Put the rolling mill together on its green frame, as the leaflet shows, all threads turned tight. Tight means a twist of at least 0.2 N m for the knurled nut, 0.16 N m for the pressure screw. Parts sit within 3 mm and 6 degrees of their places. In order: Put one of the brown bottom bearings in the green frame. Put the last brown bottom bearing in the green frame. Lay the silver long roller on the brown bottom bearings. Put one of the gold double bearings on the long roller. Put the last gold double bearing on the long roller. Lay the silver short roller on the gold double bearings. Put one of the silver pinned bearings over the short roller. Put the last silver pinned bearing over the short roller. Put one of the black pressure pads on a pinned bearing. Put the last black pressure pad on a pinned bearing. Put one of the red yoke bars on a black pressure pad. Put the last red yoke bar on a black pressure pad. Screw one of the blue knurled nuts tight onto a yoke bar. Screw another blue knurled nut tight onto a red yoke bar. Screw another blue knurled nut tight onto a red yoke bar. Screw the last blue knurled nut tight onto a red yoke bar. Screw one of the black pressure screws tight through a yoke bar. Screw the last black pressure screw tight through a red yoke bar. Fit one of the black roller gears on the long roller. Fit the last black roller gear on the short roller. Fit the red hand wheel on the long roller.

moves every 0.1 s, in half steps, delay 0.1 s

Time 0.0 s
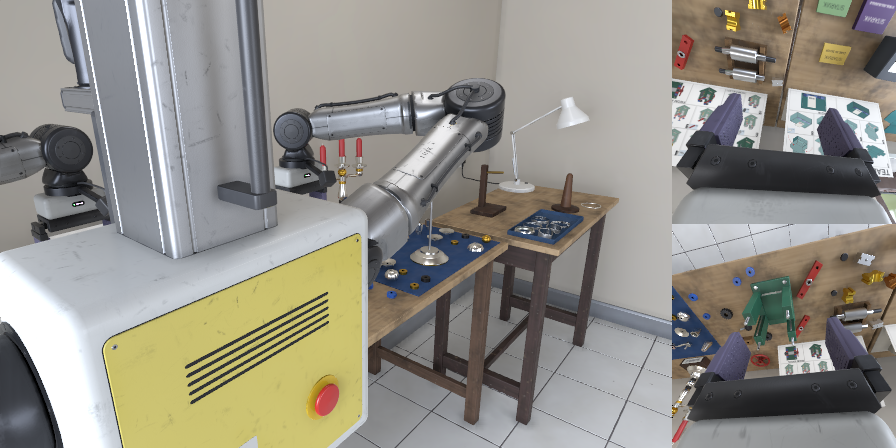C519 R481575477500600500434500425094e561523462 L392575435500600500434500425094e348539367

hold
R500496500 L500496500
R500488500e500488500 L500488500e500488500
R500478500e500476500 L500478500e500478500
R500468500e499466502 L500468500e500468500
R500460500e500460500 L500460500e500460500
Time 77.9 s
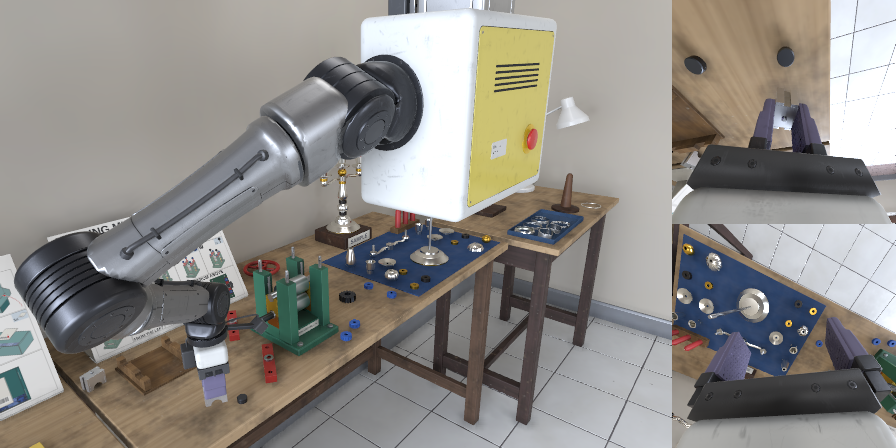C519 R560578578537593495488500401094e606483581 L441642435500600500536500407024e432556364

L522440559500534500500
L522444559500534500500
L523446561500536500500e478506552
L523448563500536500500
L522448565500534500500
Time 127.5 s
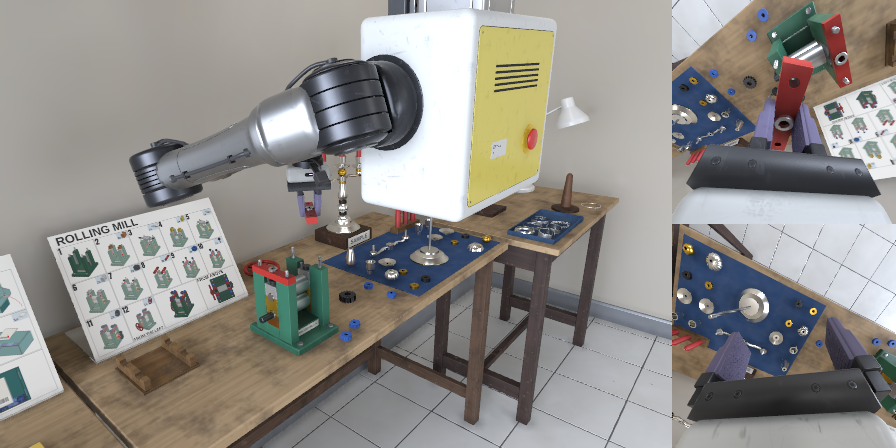C519 R560578578537593496488500401094e606483581 L483582509500600500402500481024e426545451

L488524513500464500500
L494534506500464500500
L499538502500464500500
L500538500500462500500
L500540500500462500500
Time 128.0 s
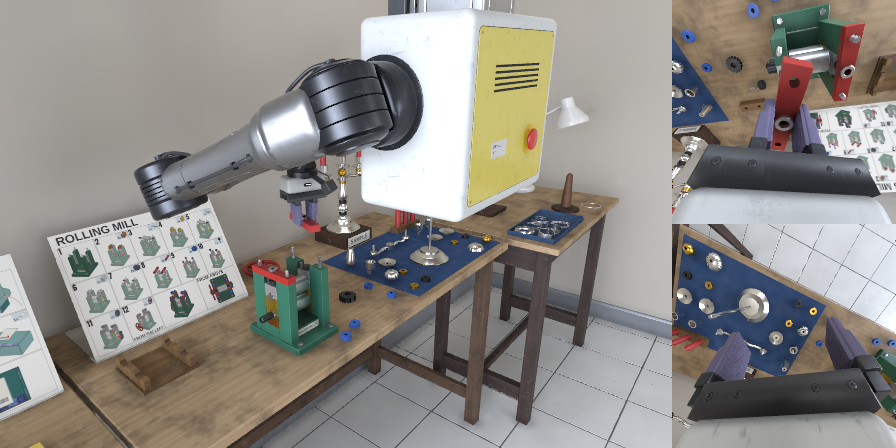C519 R560578578537593496488500401094e606483581 L480590513500600500414500449024e428550450

L500540500502464501500
L501538498502468501500
L501534498500480500500
L500530500
L499516502
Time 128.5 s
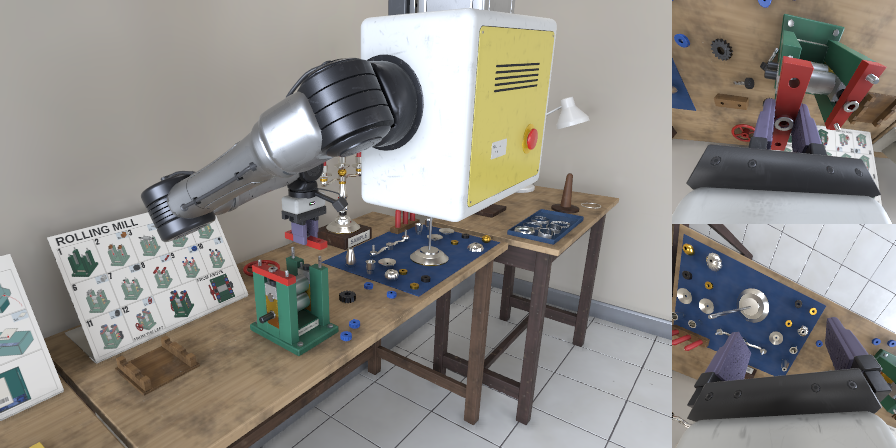C519 R560578578537593496488500401094e606483581 L480601512500600500433500426024e431559447

L500504500
hold
hold
hold
L500506500
L500514500
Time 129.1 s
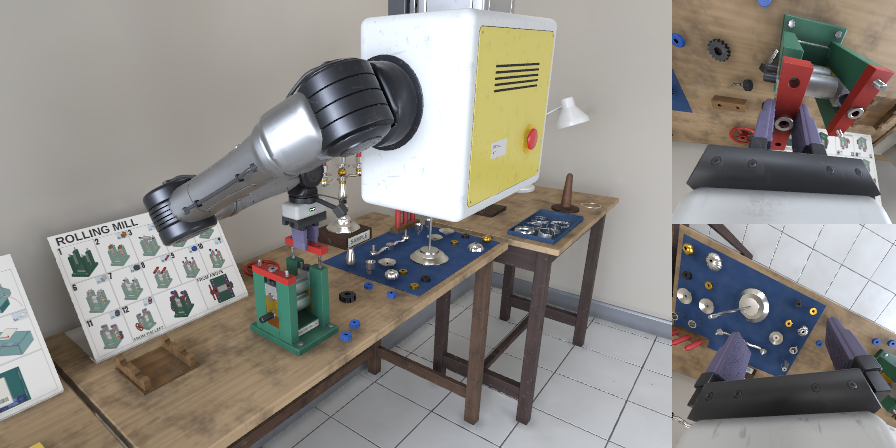C519 R560578578537593496488500401094e606483581 L480604513500600500433500425024e432560447

L500518500500498500500
L499514502
L499508502
hold
hold
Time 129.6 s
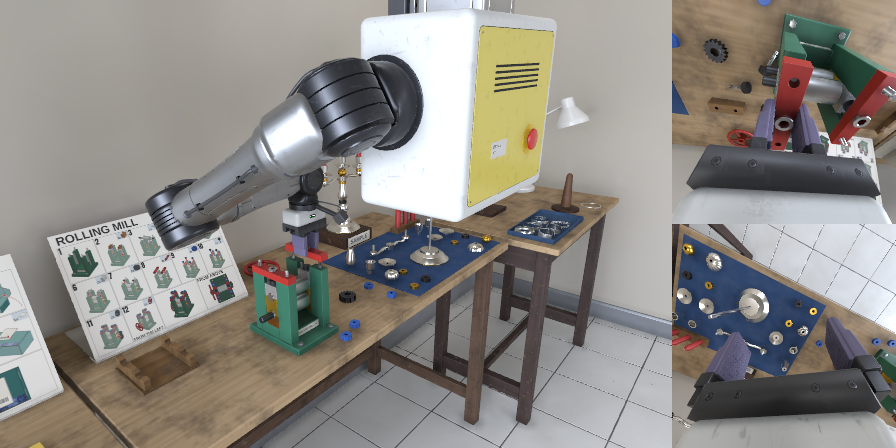C519 R560578578537593496488500401094e606483581 L480608513500600500434500425024e433562446

hold
L500510500
L500522500e502504499
L500524500e502504499
L498518499e502506499
L500510500e501504498
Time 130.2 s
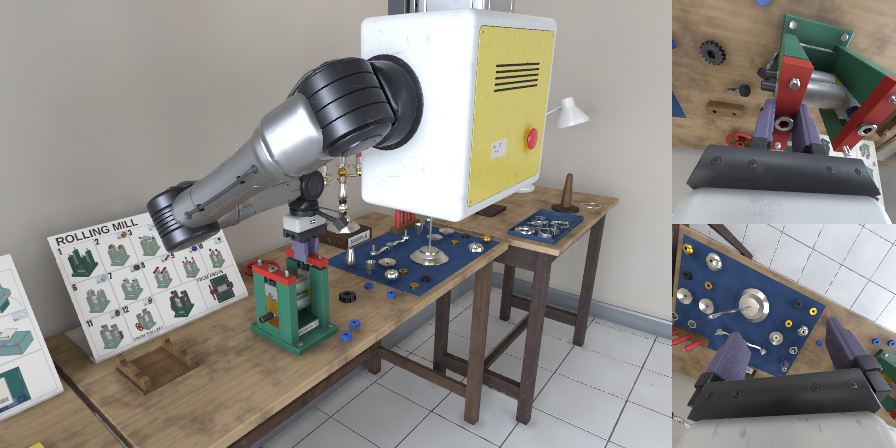C519 R560578578537593496488500401094e606483581 L480612513500600500434500425024e433563446

hold
hold
L500502500500500500510
hold
hold
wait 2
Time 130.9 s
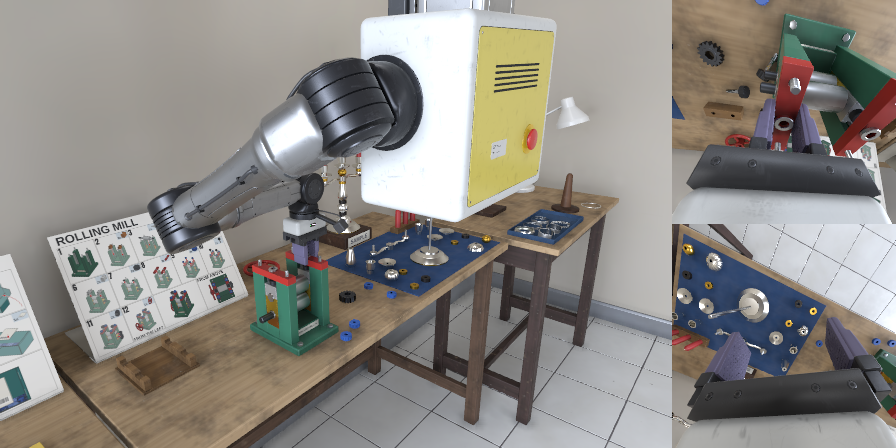C519 R560578578537593496488500401094e606483581 L480613513500600500434500425024e433563446

L500500500
hold
hold
L500462500
L503428497500498500500
L523424480500494500500
